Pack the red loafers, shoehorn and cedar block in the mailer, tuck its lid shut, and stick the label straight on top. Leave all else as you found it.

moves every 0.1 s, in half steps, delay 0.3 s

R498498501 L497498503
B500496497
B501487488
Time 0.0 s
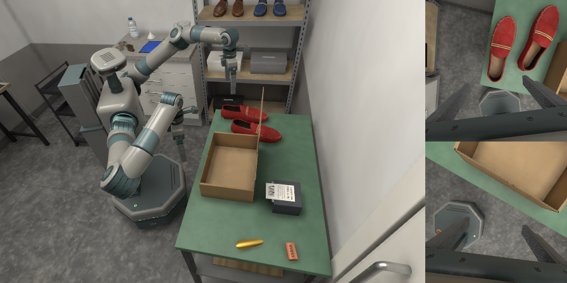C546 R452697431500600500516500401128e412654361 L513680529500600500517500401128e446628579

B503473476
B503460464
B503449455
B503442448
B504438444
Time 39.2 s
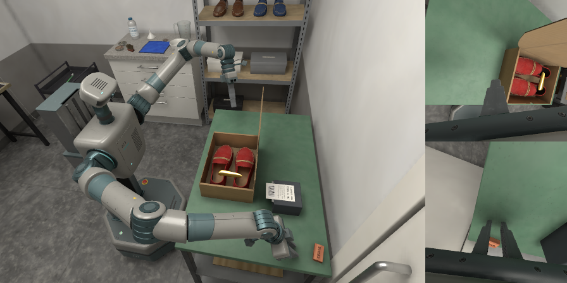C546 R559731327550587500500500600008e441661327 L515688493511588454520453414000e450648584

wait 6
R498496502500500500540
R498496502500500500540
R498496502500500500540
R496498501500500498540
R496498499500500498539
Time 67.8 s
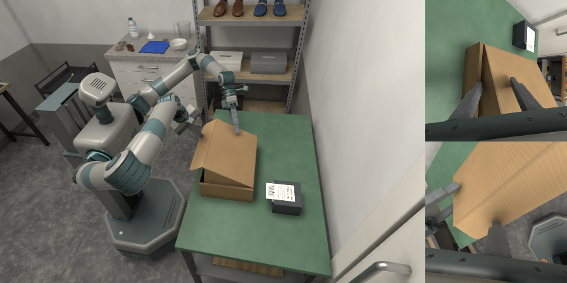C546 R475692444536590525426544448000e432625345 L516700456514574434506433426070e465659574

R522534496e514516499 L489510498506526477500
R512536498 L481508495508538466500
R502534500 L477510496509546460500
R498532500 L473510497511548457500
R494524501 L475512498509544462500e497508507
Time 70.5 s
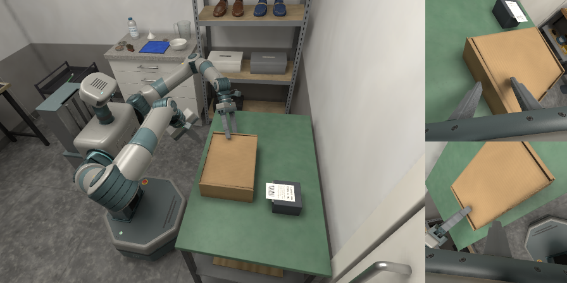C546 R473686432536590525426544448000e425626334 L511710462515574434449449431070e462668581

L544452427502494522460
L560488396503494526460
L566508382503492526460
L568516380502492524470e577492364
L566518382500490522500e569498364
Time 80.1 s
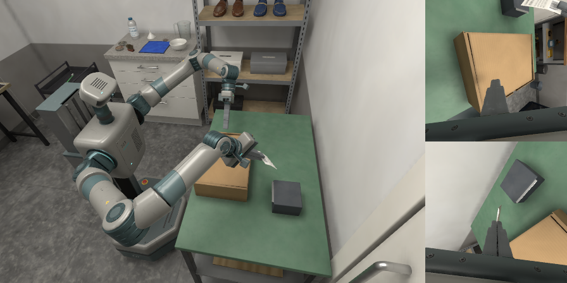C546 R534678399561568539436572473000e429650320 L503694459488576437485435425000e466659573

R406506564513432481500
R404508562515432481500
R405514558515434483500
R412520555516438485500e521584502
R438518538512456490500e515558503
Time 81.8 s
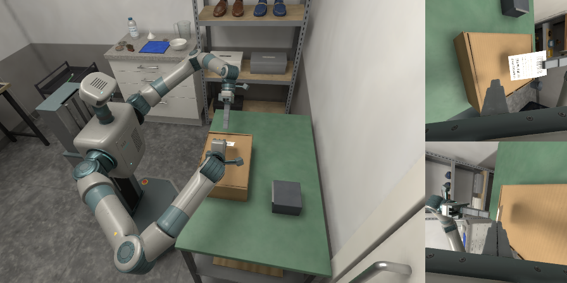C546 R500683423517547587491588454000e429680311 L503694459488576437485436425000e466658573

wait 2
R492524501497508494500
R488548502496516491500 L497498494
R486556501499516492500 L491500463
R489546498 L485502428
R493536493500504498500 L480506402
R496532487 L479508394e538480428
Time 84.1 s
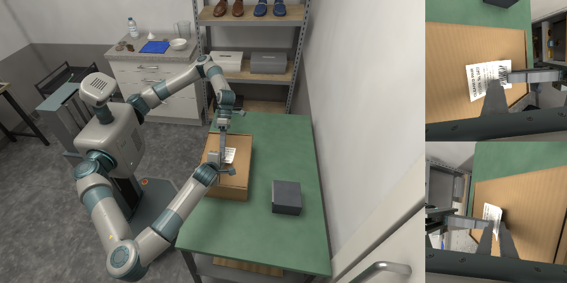C546 R498705419524560576489580441014e424681307 L496707426488576436485435425000e479657550

R489478475
R488470466
R487470464
R491478475
R494488487
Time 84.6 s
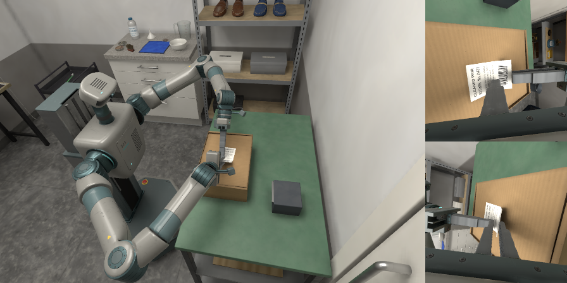C546 R497703417524560576489580441015e423680306 L496707426488576436485435425000e479657550

hold
hold
hold
R518498521485496507486
R536496540472492513500
R547500557466488516500e603434595
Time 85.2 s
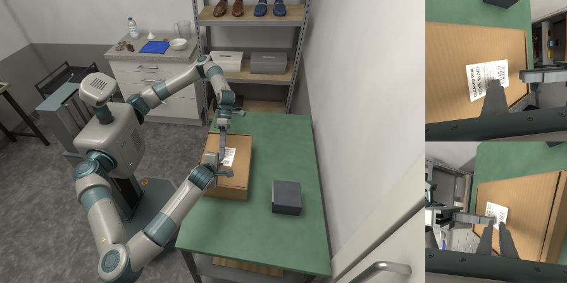C546 R495699412524560576489580441015e420679304 L496707426488576436485435425000e479657550

R545508557468490516500
R530524552479494510500
R519534547
R508540533496500501500
R503534518
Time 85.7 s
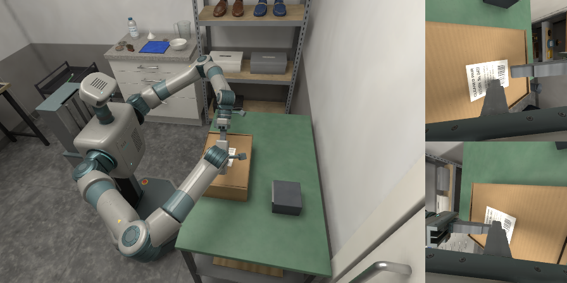C546 R503699421514575565486567427000e434670317 L496707426488576436485435425000e479657550

R499528506
R498520500 L498506502
R496512491 L500506512
R494506481 L502506524
R492506469 L507506537e492508524
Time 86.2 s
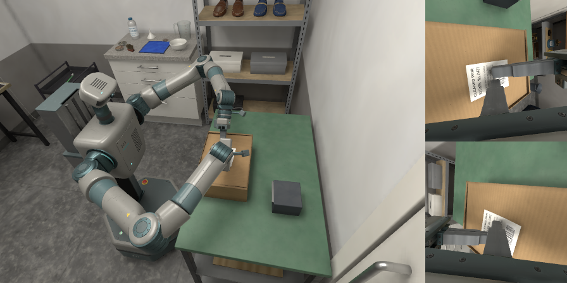C546 R505707426512577563486564425000e440671323 L496707426488576436485435425000e479657550

R491508459 L508506543e489506528
R492508455 L508506545e489504526
R492508455 L508508545
R492508455 L508508545
R492506457 L508506543
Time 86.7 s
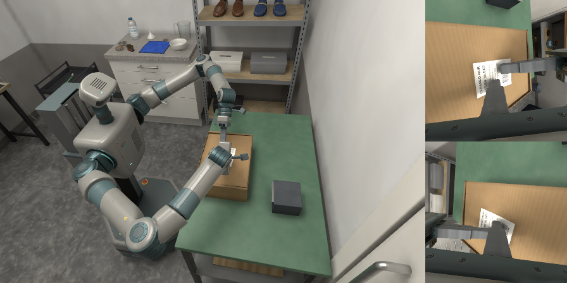C546 R504707422513576564487565426000e438673320 L497707431488575435485434426000e477658554

R493492461e483488487 L509492541
R494478465e486482490 L508478535
R495476474 L504474524
R494480489 L498478511
hold
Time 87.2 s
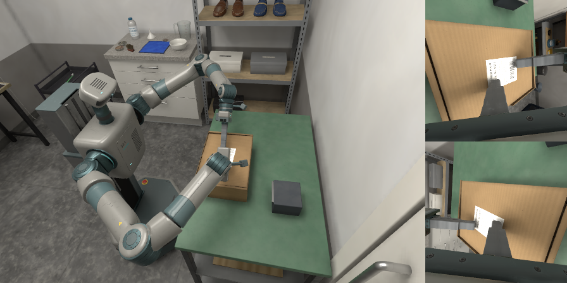C546 R502707415513576564486565425000e433674316 L499707439487576436485435426000e475660560

hold
hold
hold
R492470481 L503466526
R488444457500500500540 L508434555500500500540
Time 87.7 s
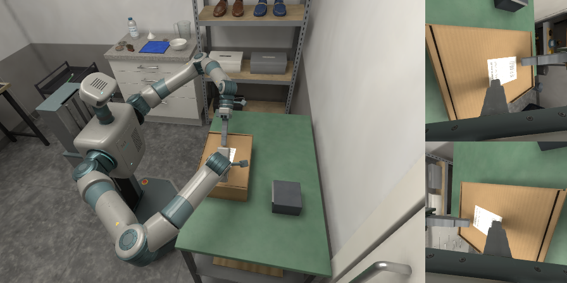C546 R502704412513577563486564425000e432671315 L499704441488576437485436425000e474658561

R478426437500500500540 L513416585500498500540e464482547
R470430426500500500540 L515418603500500500540e459486554
R463438419500500500540 L516428613500500500540e457494557
R458446412500500500540 L518434621500500500540e459502556
R453450409500500500540 L516440623500500500540e461504552
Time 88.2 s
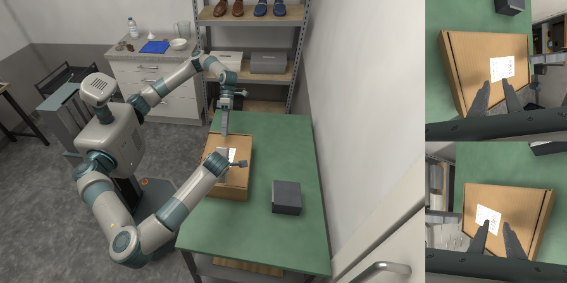C546 R500696405512577563486564425043e429669312 L501694450488576437486436425040e470657566

R449450408500500500540 L516442619500500500540e463502545
R449452408500498500517 L509460584500500500520
R452452413 L504478544
R467468439
R482482467
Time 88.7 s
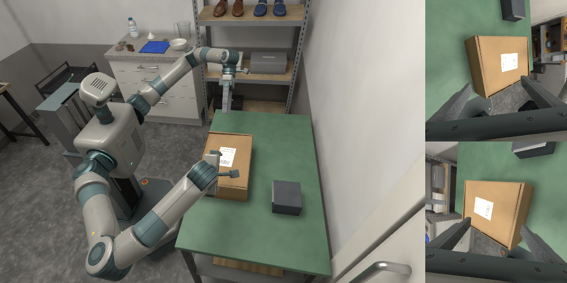C546 R491684386513576563486565425128e417666304 L505681475488576436486435425128e461656578

hold
hold
hold
hold
hold
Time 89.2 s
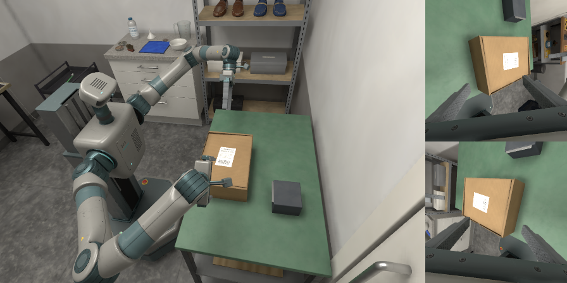C546 R486679376512576563486565425128e410666300 L505679478488576436486435425128e459656580

hold
hold
hold
hold
hold
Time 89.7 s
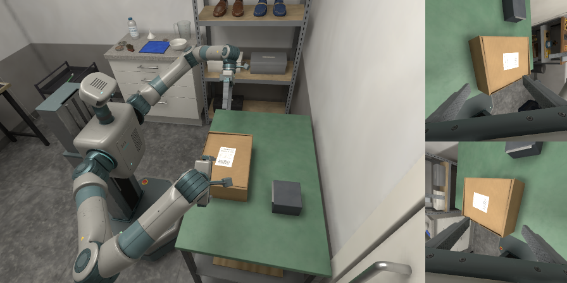C546 R486679376512576563486564425128e410666300 L505679478488576436486435425128e459656580

hold
hold
hold
hold
hold
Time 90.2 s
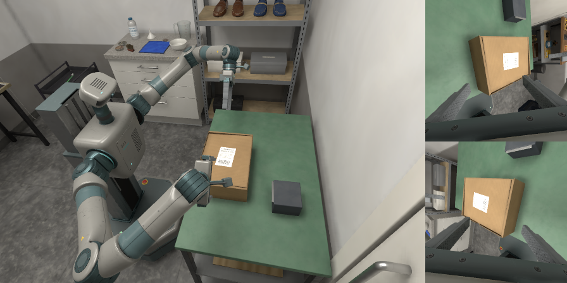C546 R486679376512576563486564425128e410666300 L505679478488576436486435425128e459656580

done
